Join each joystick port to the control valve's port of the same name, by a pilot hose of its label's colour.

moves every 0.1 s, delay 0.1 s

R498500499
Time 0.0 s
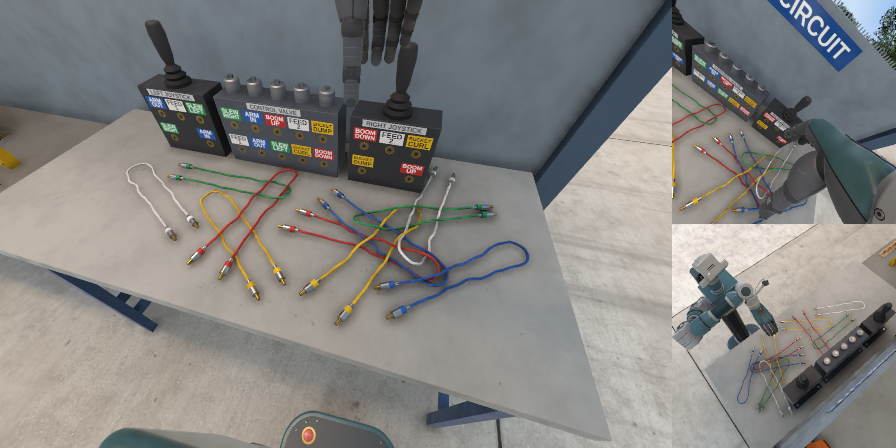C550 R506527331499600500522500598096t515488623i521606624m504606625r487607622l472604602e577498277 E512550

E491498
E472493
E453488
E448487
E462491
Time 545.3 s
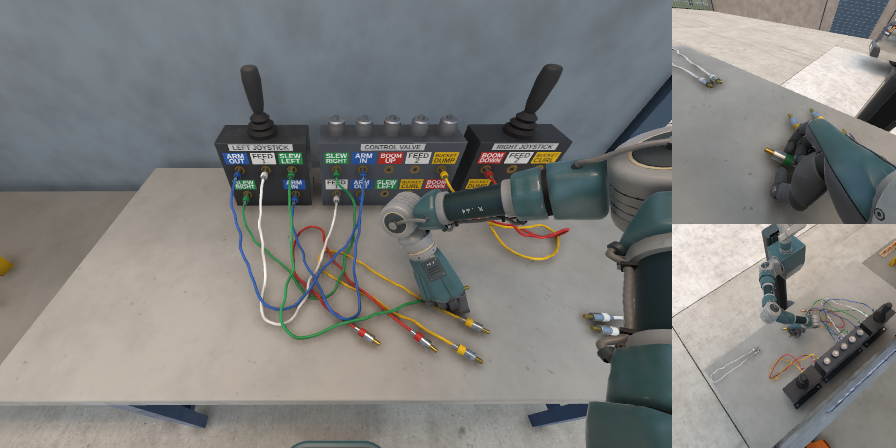C547 R562628319545588512523501403012t517528607i517566608m506543574r490540566l479539560e586541302 E500547

R500498499i501495500
Ri501495500
R499499498t500501500i501495500
Rt500501498i500496498
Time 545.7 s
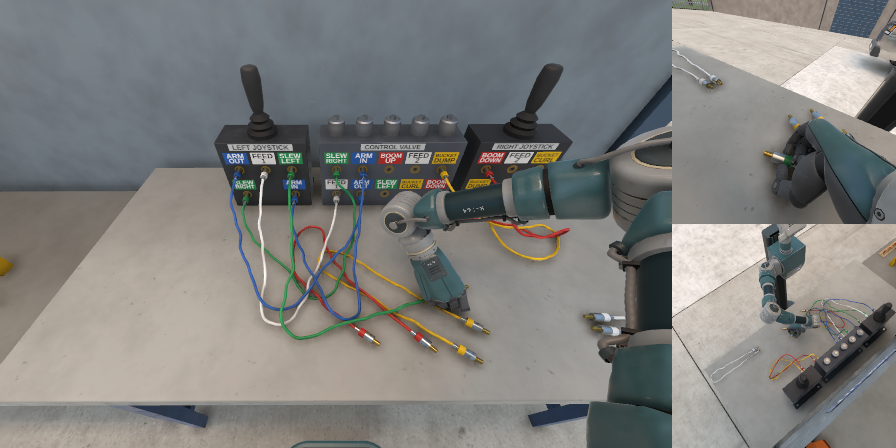C547 R562628319546588512523501403005t517532607i518561608m506544574r490540566l479539560e586540302 E500547

Rt502515492i503485491m500500498r500500498l500500498
Rt503526483i505476482m500500497r500500497l501500497
Rt504528481i506474480m500500497
Rt504528481m500500497r500500497l501501497
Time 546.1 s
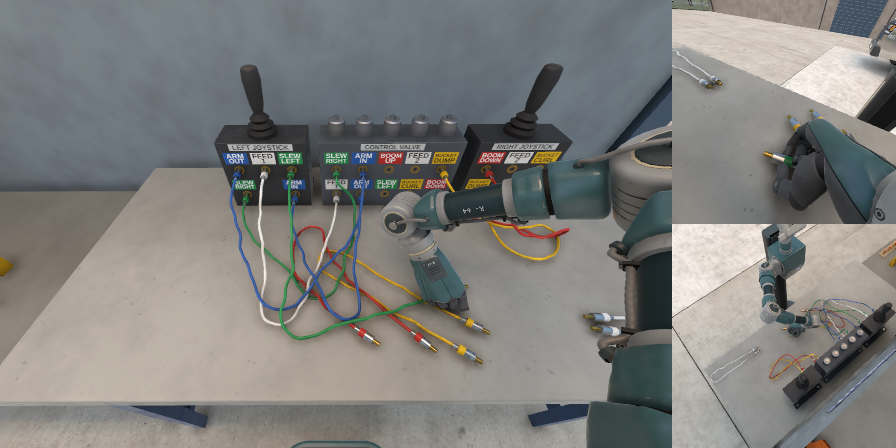C547 R562628319546588512523501403002t518534606i518558607m506544572r490540564l479539558e586540302 E500547

Ri506474480m500500497r500500497
Rt504528480m500500497l500500498
Ri506473479m500500497r500500497l500500498
R499498499
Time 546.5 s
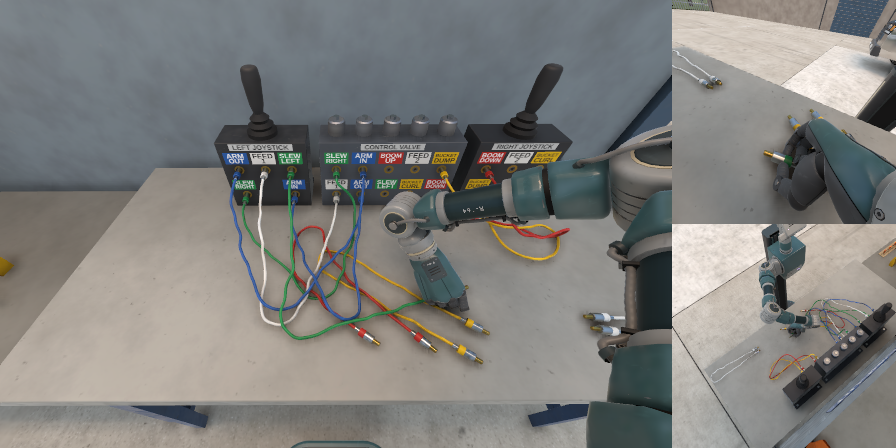C547 R562628319546588512523501403001t518535606i518559608m506544568r490540561l479540555e586540302 E500547

R500495499m500500497r500501497l500501498
R500489499
R501483498m500500497r500501498l500501498
R499478499
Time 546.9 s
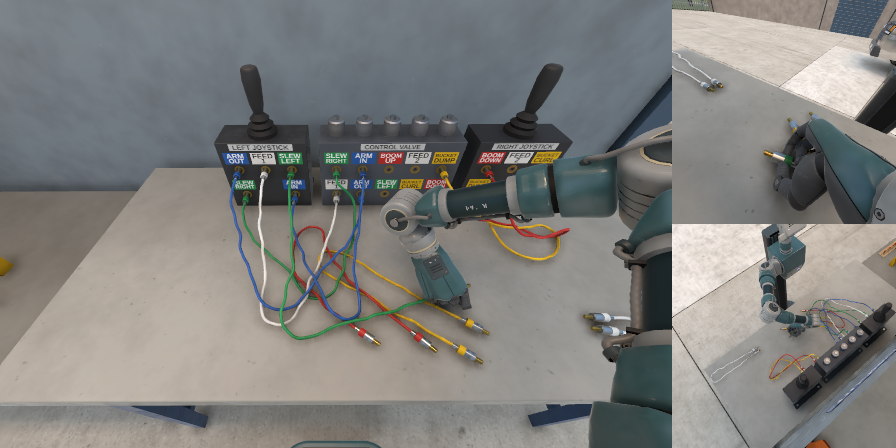C547 R562625319546588512523501403001t518535606i518559608m506544565r490541558l479540553e586539301 E500547

R496472503
R492468508502495500500m500501499r499501499l500501499
R488468513504486501500
R484471516506477502500
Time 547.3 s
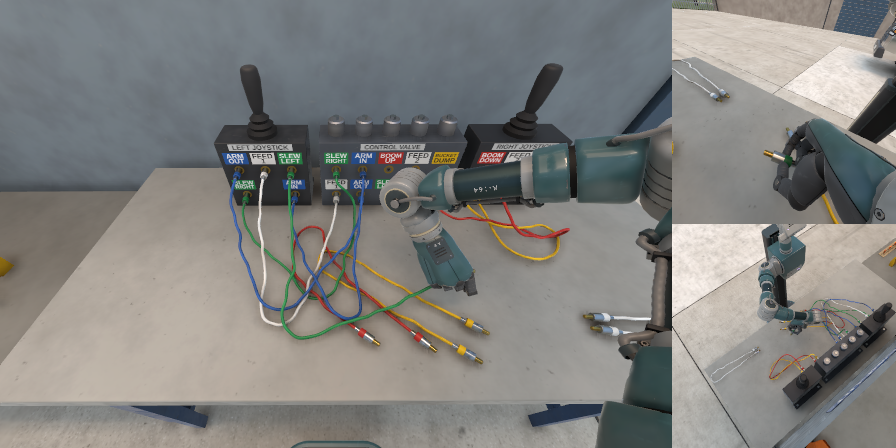C547 R560613321545588516528503404001t518535606i518559608m506544563r490541557l478541551e587533299 E500547

R483474518507472503500r500502499e495479496
R482479520507470505500e496481495
R481484522507469506500
R480490526506469506500
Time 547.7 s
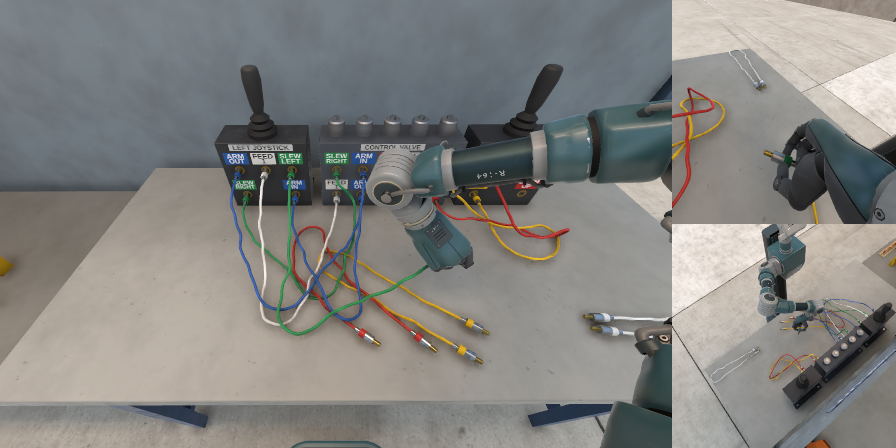C547 R553603331528587540563515424001t518535606i518559608m506545563r490543556l478542551e585525298 E500547

R480497530506470506500
R480505532505470507500
R481511531504470508500
R483515532503470508500
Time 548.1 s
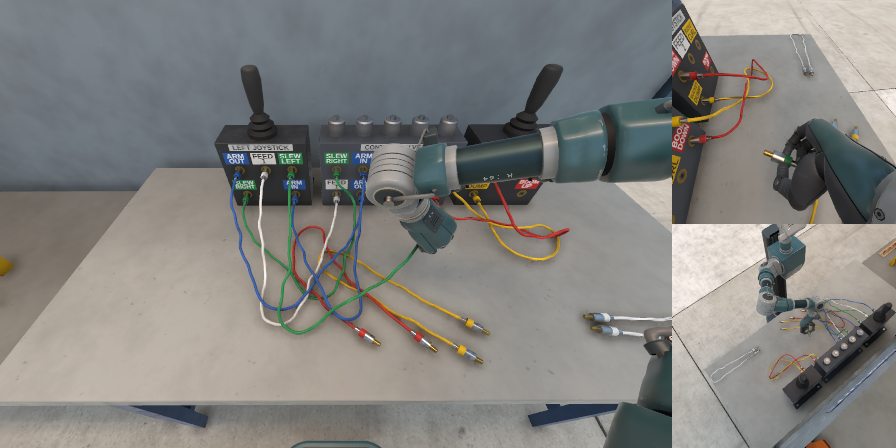C547 R544603344499585552587526459001t518535606i518559608m506545563r490543556l478542551e586524297 E500547

R484518534502471508500e508513499
R484521537501475506500e502514504
R483522540501483504500e492516512
R485521539501491503500e485516516
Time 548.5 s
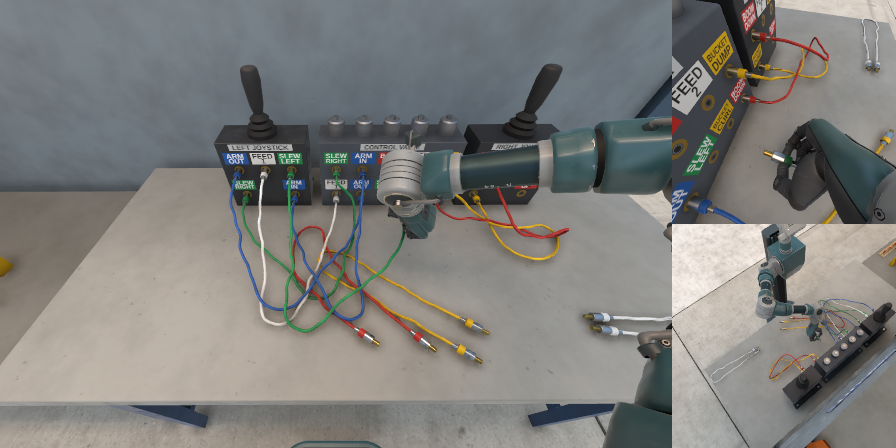C547 R536610359471583548593535495001t518535606i518559608m506545563r490543556l478542551e588529297 E500547

R488517535
R493513527
R496509519500500500500
R498505510
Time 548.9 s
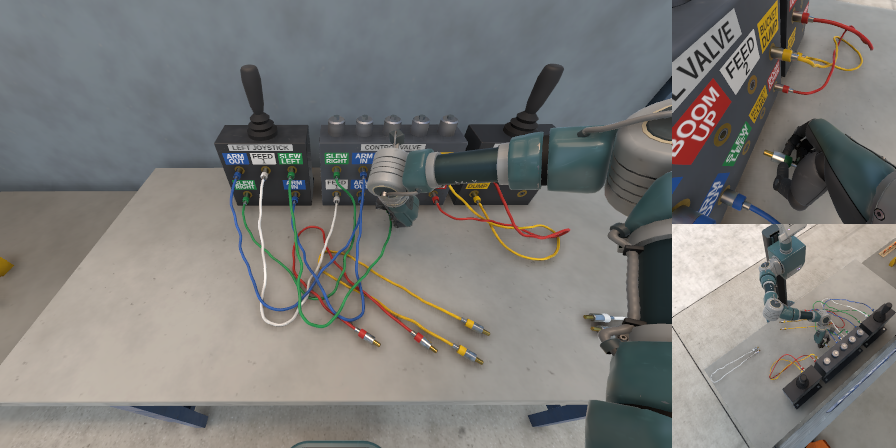C547 R532617373467582547593537500001t518535606i518559608m506545563r490543556l478542551e582534303 E500547

R498502503
R499500500
hold
hold
R499501503497501500500
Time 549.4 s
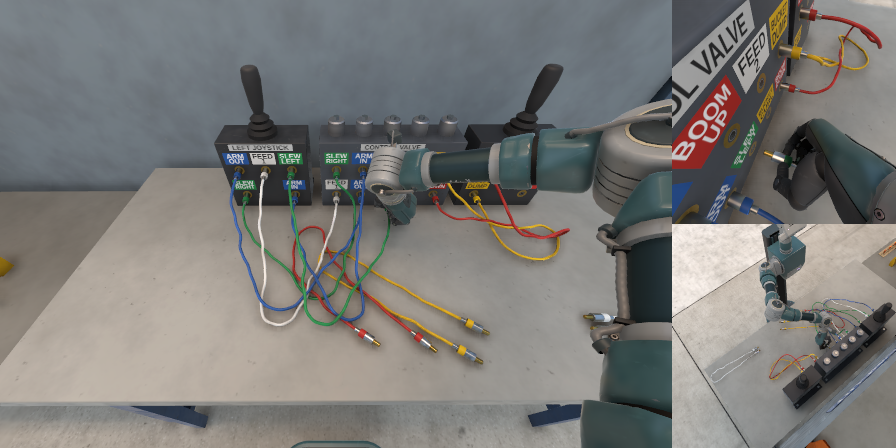C547 R531618375467582547593537500001t518535606i518559608m506545563r490543556l478542551e580536304 E500547

R498503507495502500500
R497502509496502500500
R498501507497501500500
R499500505
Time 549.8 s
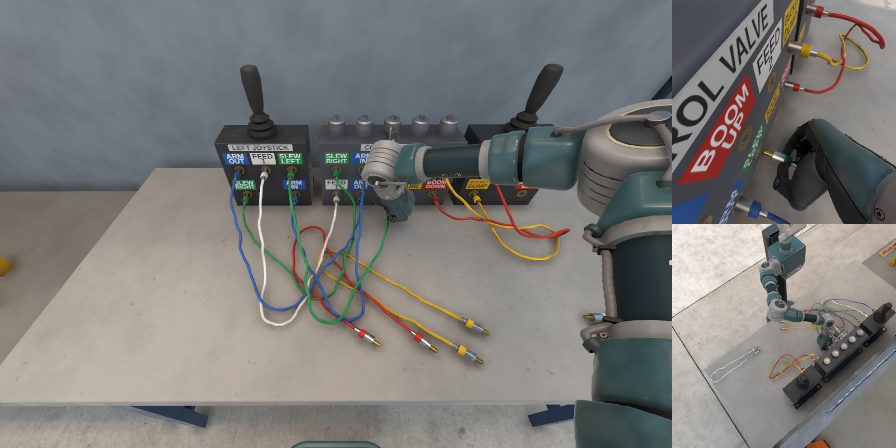C547 R531619378468584543593537496001t518535606i518559608m506545563r490543556l478542551e577537306 E500547

R499499504
R499499504
R499499503
R499499502
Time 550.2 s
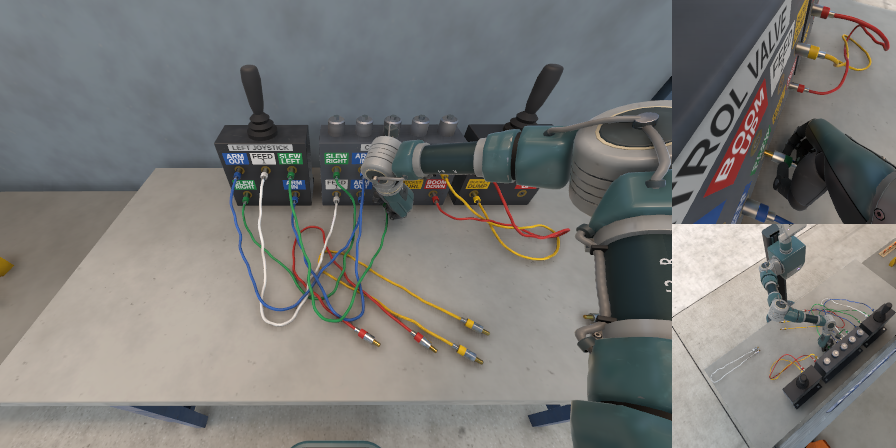C547 R531619380468585542593537496001t518535606i518559608m506545563r490543556l478542551e576538307 E500547

hold
R500500500
hold
hold
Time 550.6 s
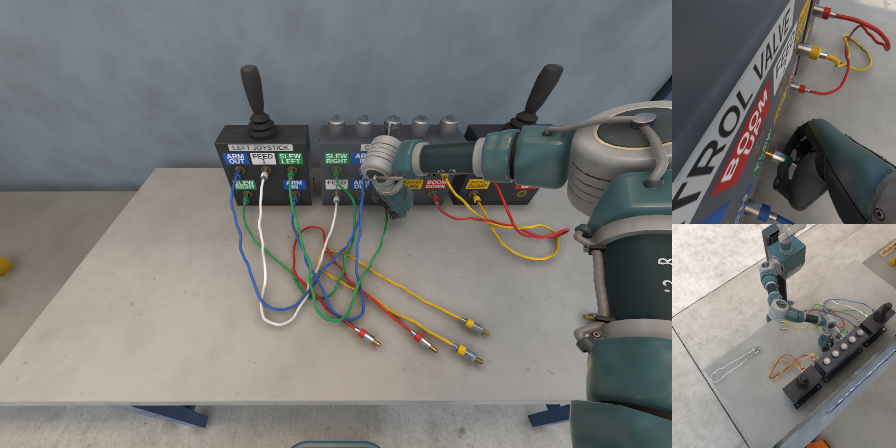C547 R531619381468585542593537496001t518535606i518559608m506545563r490543556l478542551e576538307 E500547

R499498500500499500500
R499496501500498500500
R499495501500497500500
R499495502500497500500
R498495504
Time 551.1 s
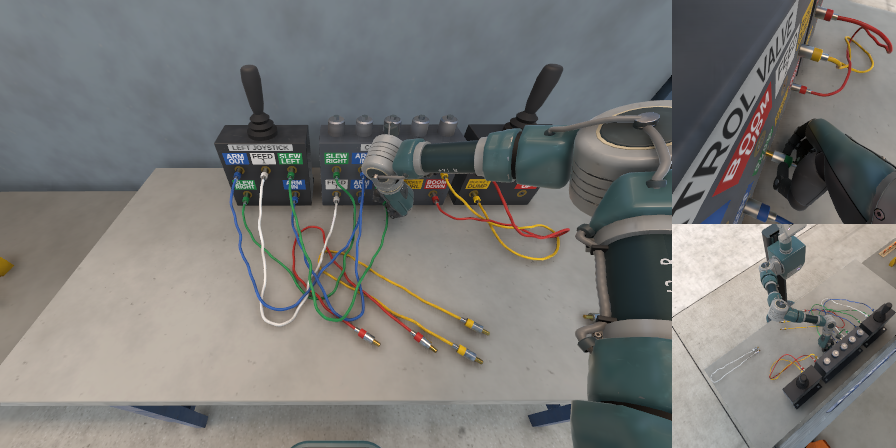C547 R531619381467585541593537498001t518535606i518559608m506545563r490543556l478542551e576538307 E500547

R497495507501499500500
R496495511
R494495514
R494495514i507472477
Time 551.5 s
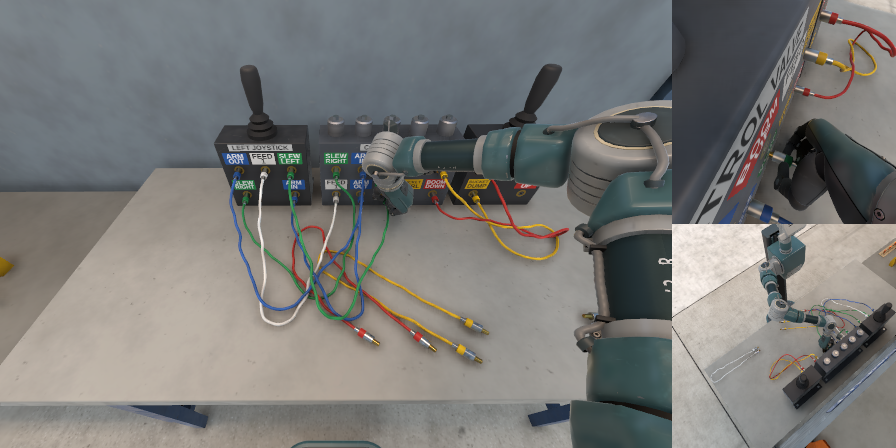C547 R531618383466585540593537499001t517536606i518560608m506545563r490543556l478542551e575538308 E500547

R493494515
R494494515
R494495513
R495495511
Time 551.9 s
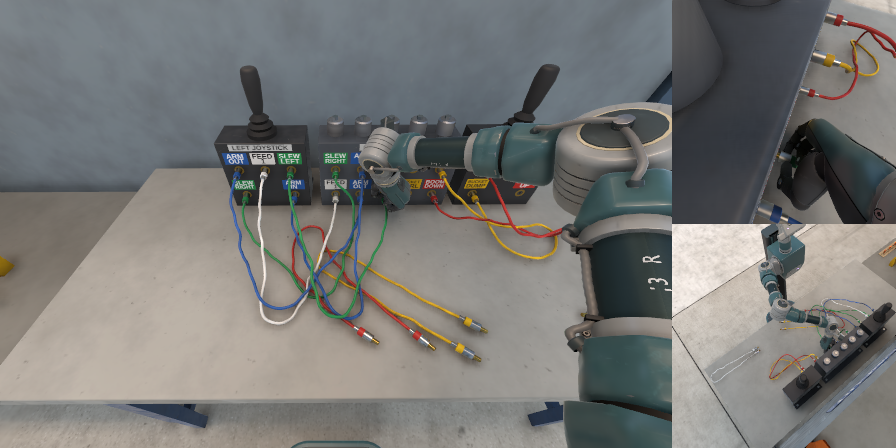C547 R530618386467585540593537498000t514539604i518563608m506545563r490543556l478542551e572539310 E500547

R496495509
R497496505
R498497500
R497497497
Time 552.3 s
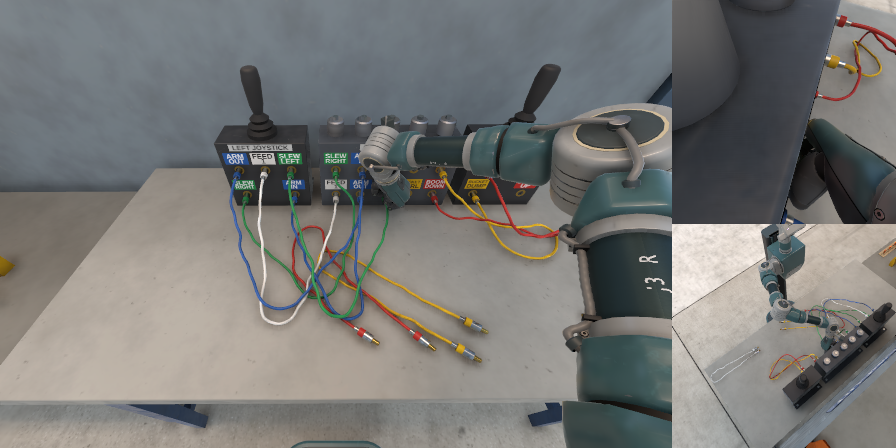C547 R530618387467585541593537499000t515539604i518563608m506545563r490543556l478542551e572539310 E500547

hold
hold
R498498499t504518488i505475485
R499499498t501507496i502490496
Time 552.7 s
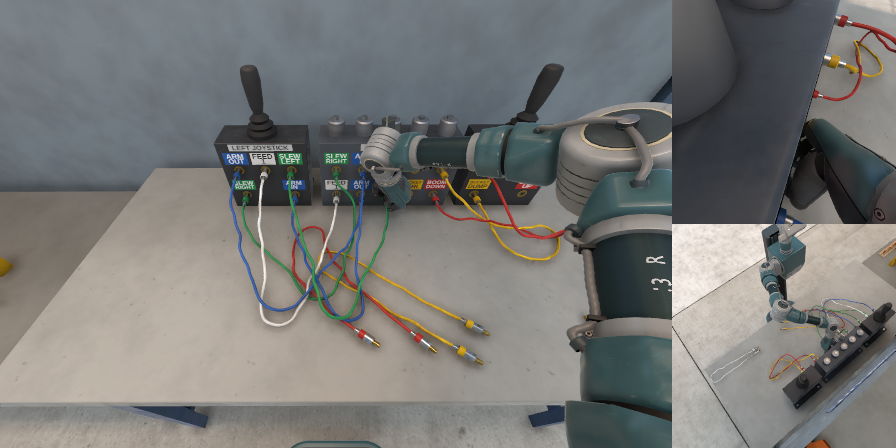C547 R530618386466585541593537499000t516539605i518563608m506545563r490543556l478542551e573539308 E500547

R499499498500499500500t500499500i499500500
R498498497i500502500
R498494497t500499499i500502499
R499488496t500498499i500502499
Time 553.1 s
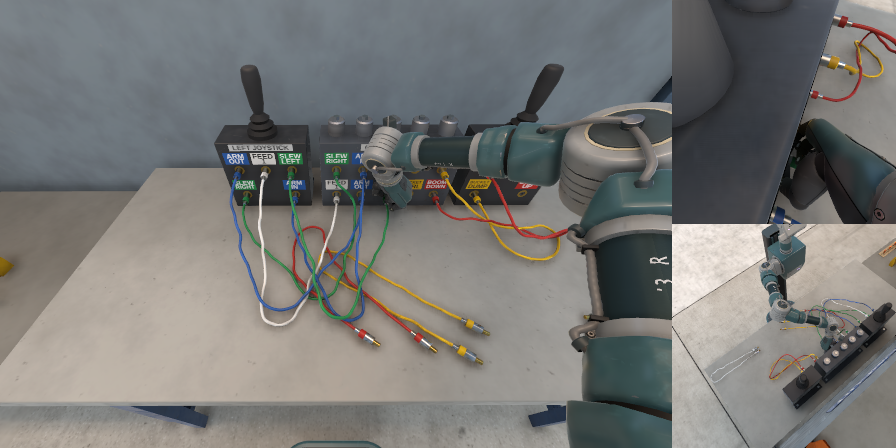C547 R531617386466585541593537500003t516537605i517565609m506545563r490543556l478542551e574539308 E500547

R499478493t500493502i499504499m500500502r500499501l500499501
R500469489t500492501m500499506r500499502e507481492
R502461482500501500500t501493502i500501500m500500506r500498506l501498505
R504456475500503499500i500498500m500500506r500499504l501499503
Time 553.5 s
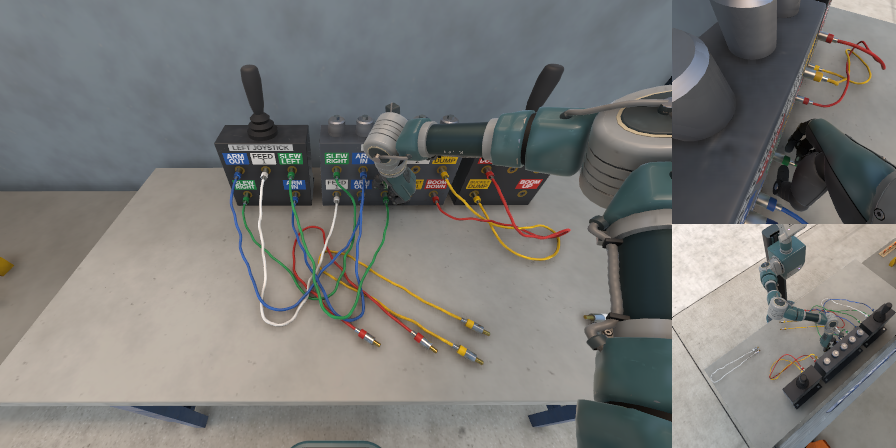C547 R531607382466585541593537500011t516530606i517569608m506544567r490542557l478541552e576534306 E500547

R505457465500511498500m500500506r500498507l501499506
R507461458500521496500r500499505
R507472456500529494500l500499504
R507483457499533494500r500500502l500500502e489483498
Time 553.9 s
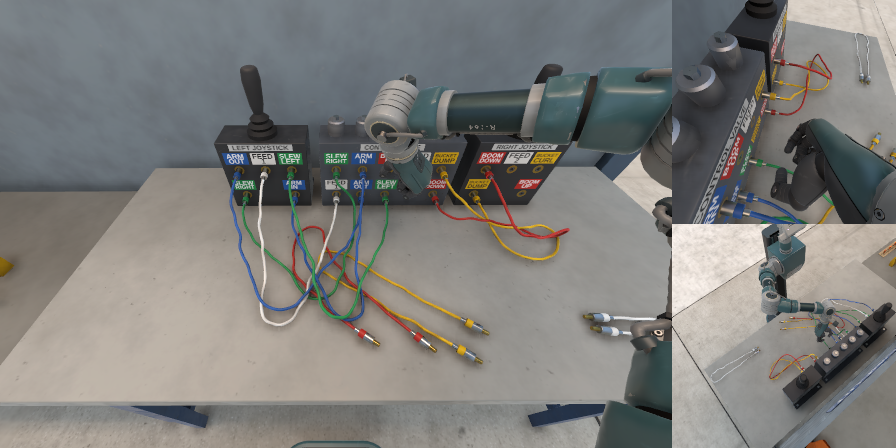C547 R534590368478585547592534481012t517528607i517567608m506544573r490540565l479539558e581523299 E500547

R507493460498536494500m500500501l500500501
R507499462497538493500
R507503464496538493500
R507506465496538494500
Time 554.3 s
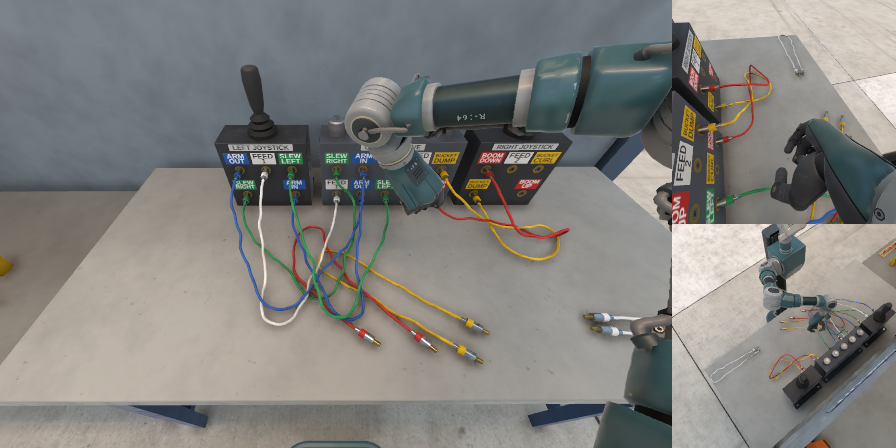C547 R539588352511587548573526437012t517528607i517567608m506544574r490540566l479539559e577518299 E500547

R508509466495538495500
R509512467494538496500e498508505
R509515468494537496500
R510516469494537497500
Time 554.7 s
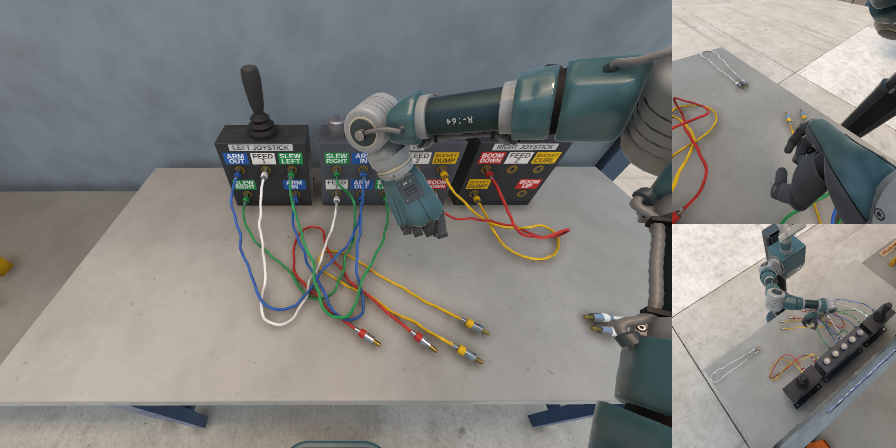C547 R544592337537588528531517406012t517528607i517567608m506544574r490540566l479539559e575520302 E500547

R511518468494537498500
R513520468494536499500
R513523467494535500500
R515526466494533500500
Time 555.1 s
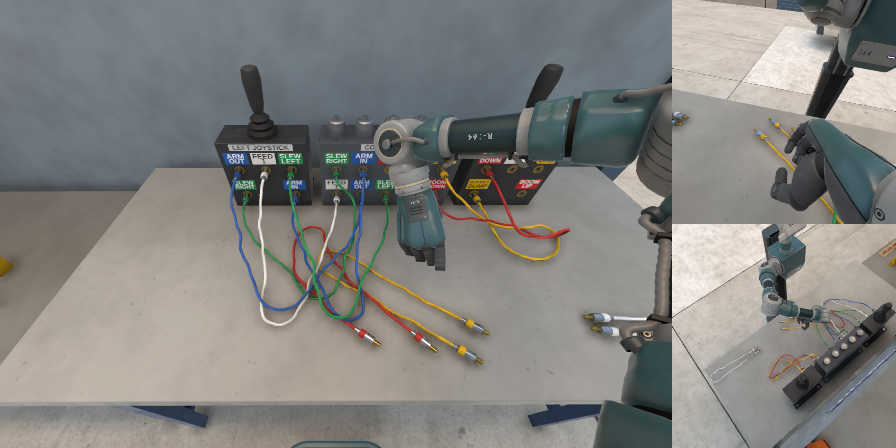C547 R549600323547588497479508403012t517528607i517567608m506544574r490540566l479539559e582526300 E500547

R515528466495526501500
R515528469497517501500e532523481
R511523477499509501500e523521486
R508516486e513514492
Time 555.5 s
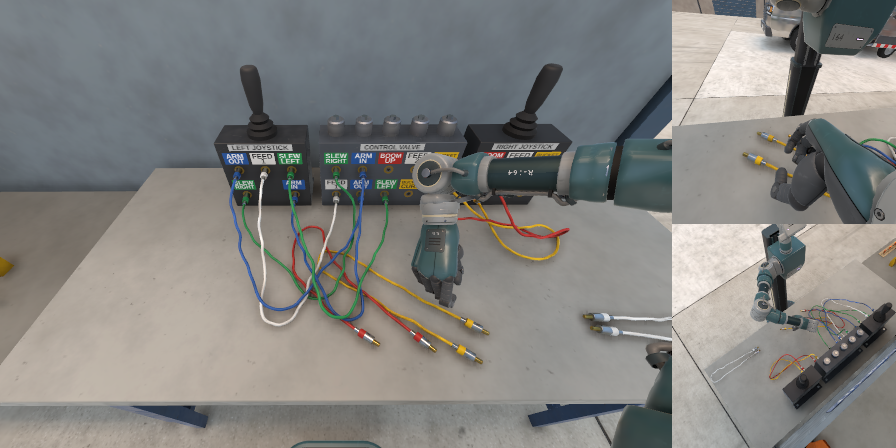C547 R556612309541588477448502415012t517528607i517567608m506544574r490540566l479539559e595534293 E500547

R503507494500500500500
hold
R499500499
hold
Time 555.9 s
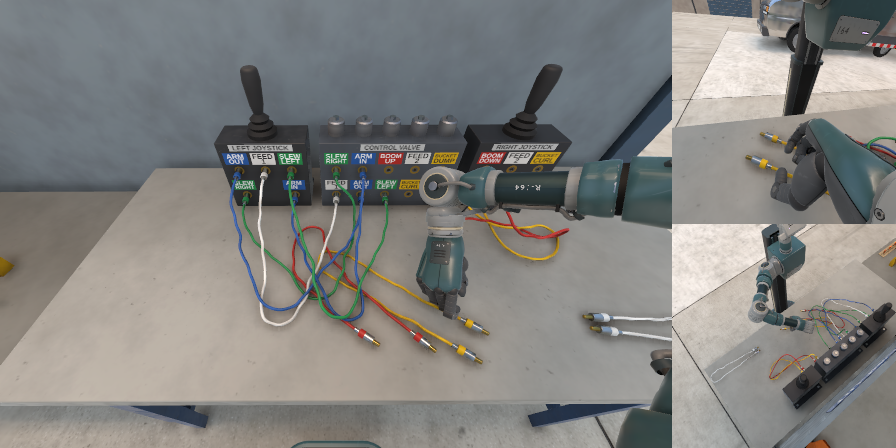C547 R557615307541588476447502415012t517528607i517567608m506544574r490540566l479539559e598537291 E500547

R500500498
R505503494
R511508490500501500500e512511490
R516516488e516519487
R517522488500502500500
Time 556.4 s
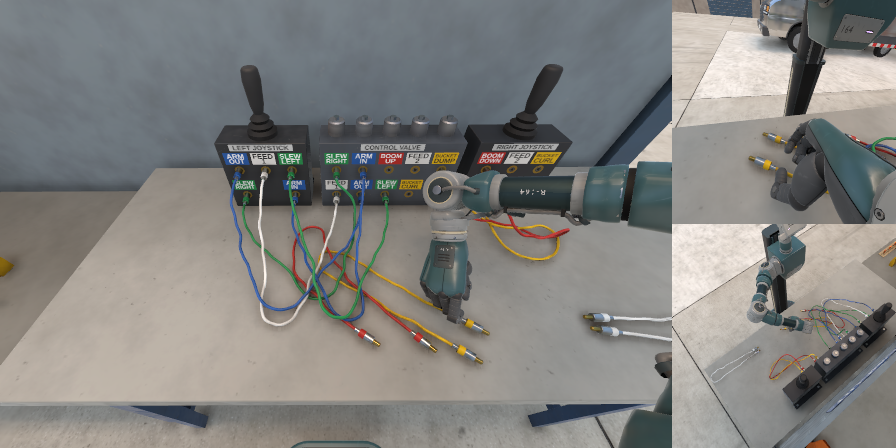C547 R560617305541588476447502415012t517528607i517567608m506544574r490540566l479539559e601539289 E500547

R513523491
R507521494e505513496
R502515497e504513497
R501509499e504512497
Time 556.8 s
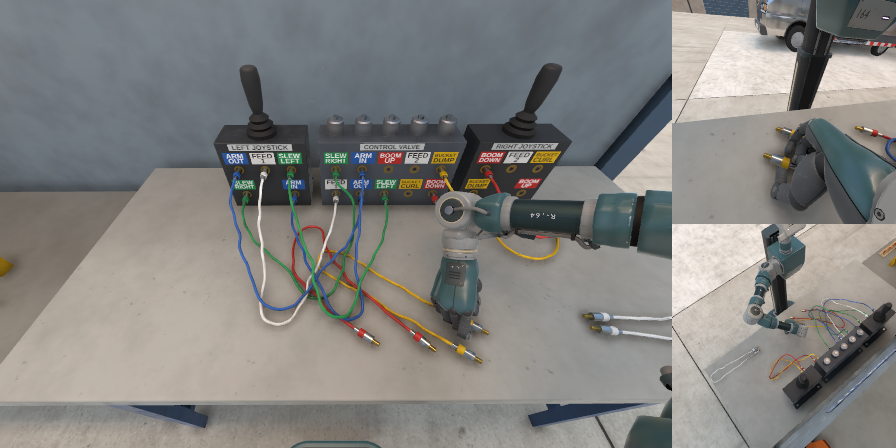C547 R565626302540588475445501416012t517528607i517567608m506544574r490540566l479539559e604545286 E500547

R500504499
hold
hold
Rm500500502
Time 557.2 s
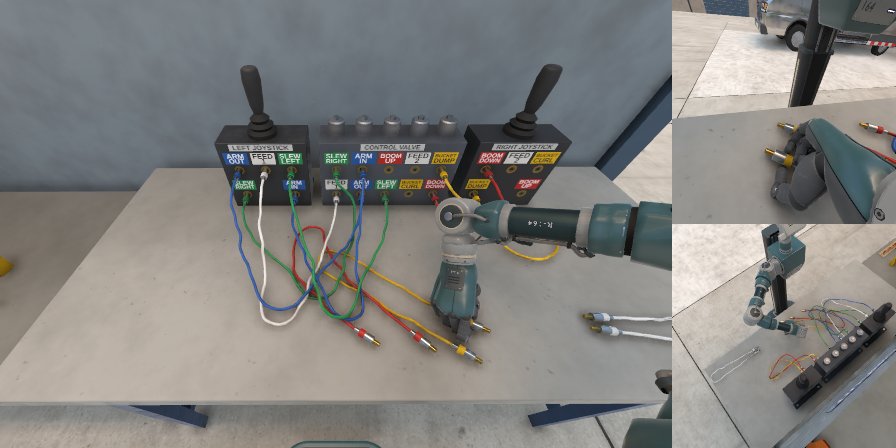C547 R566628302540588475445502416012t517528607i517566608m506543573r490540566l479539559e605549286 E500547

hold
R499501499t501505500i501495500
R499499499t500505500
R499498499
Rt500502500i500495500m500500501
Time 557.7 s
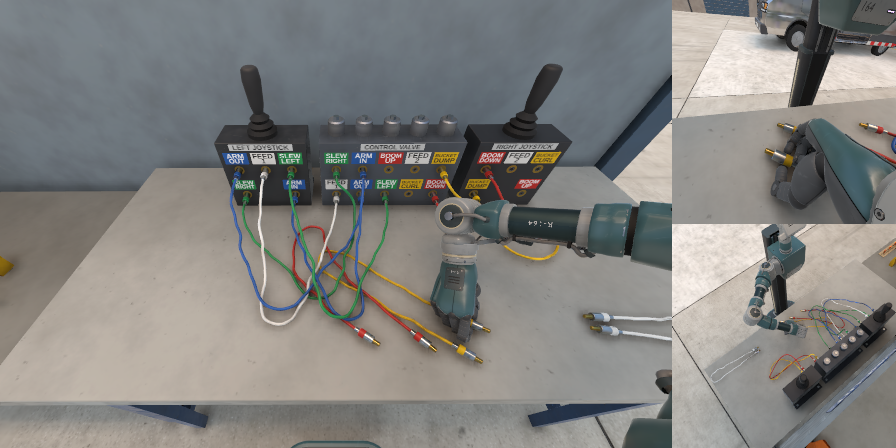C547 R566628302540588475445502416007t518531607i518563608m506543573r490540566l479539559e606548285 E500547

Ri499500500
Rt500499500i500499500
Rt501508495i502490494m500500499r500500499l500500499
Rt502519488i504480487m500500497r500500497l500500497
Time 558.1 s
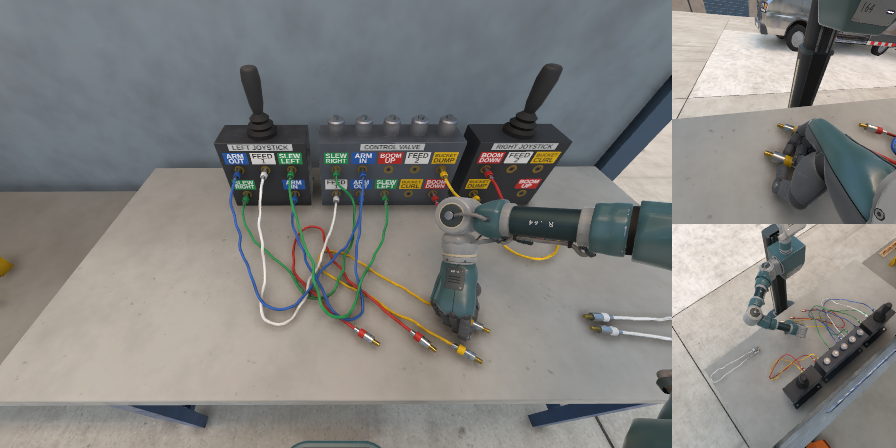C547 R566628302540588475445502416005t517532607i518562608m506543574r490540566l479539559e605548285 E500547

Rt504527481i506474480m500500497l501500497
R499498499t504523485i505479485m500500497r500500497
R499495498t503520488i504480488m500500497r500500497l501501498
R500490498t502516492i503484492m500500497l501501498
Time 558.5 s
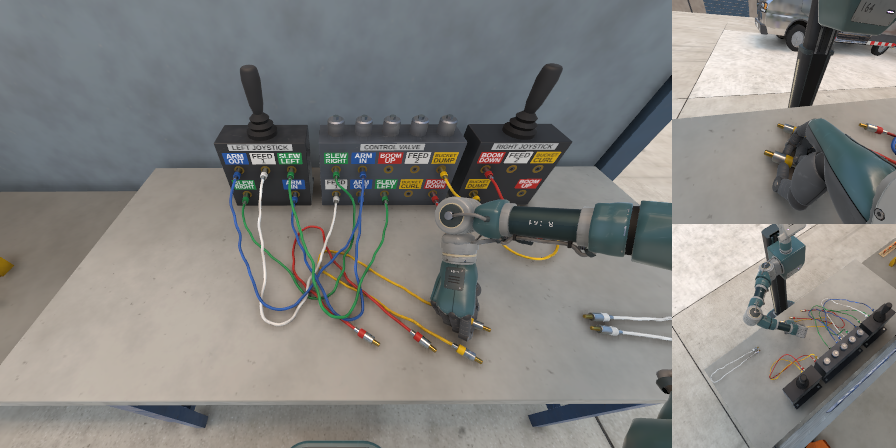C547 R566628302540588475445502416001t518535605i519558606m506543571r490540563l479539557e605548285 E500547

R500485499t501511494i503487494m500500497r500500497l500500498
R499481503501499500500m500500497r500500497l500500498
R497478509501496499500m500500497l500500498
R496478516501489499500t501512494m500500497r500501497l500501498
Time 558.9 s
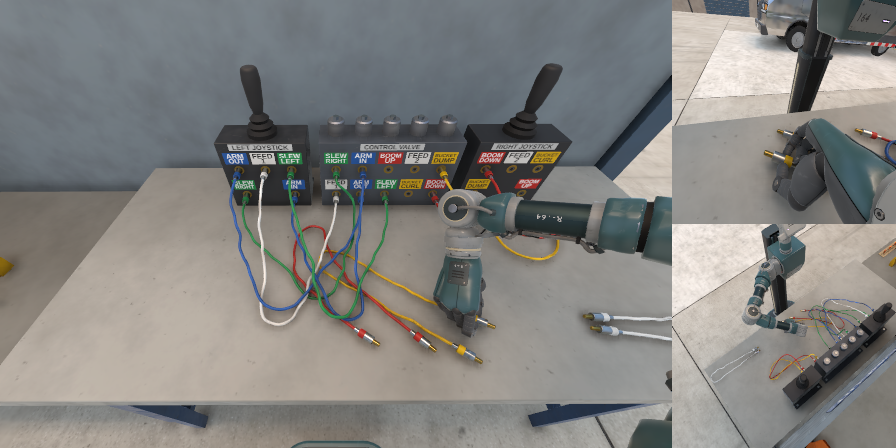C547 R566622302540588476446502416002t518534606i518559608m506543567r490540560l479540554e606546284 E500547

R494480521502481499500
R493482523504475498500
R493484524505471498500m500501499r499501499l500501499
R493486524505469499500e482486515
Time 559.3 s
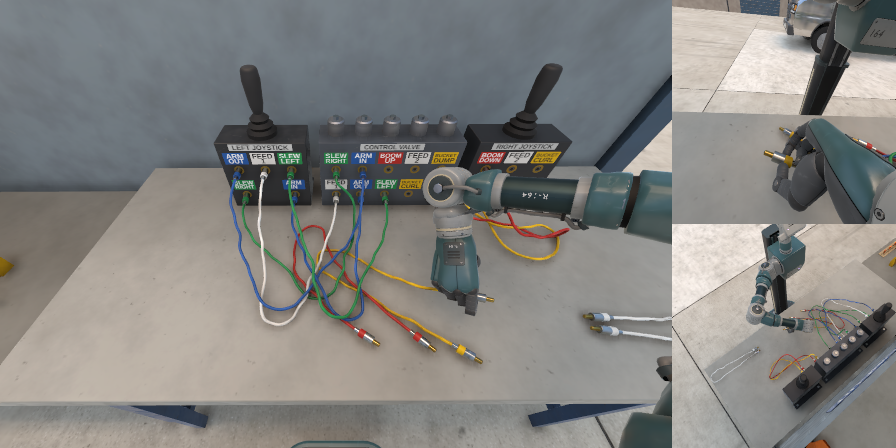C547 R564614311546588489468506405002t518534606i518559608m506543564r490541557l479541552e601542290 E500547

R493489525505469500500e483487513
R493491527505469500500m500501499r500502499e486489510
R492494528505468501500e488492508
R492496529506468501500
